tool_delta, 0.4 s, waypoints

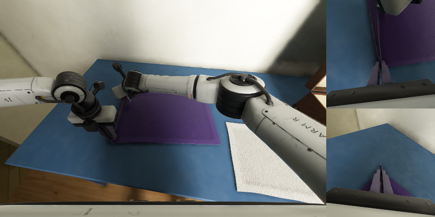R -202 456 469, -42 72 55, 80 0 61, 6. L -205 460 222, 5 100 0, 100 -5 0, 8. Base. Head 0 52. Camera 478, 0 78 62, 100 0 0

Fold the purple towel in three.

R509527463500499500499 L500531468498500500500 B500500500
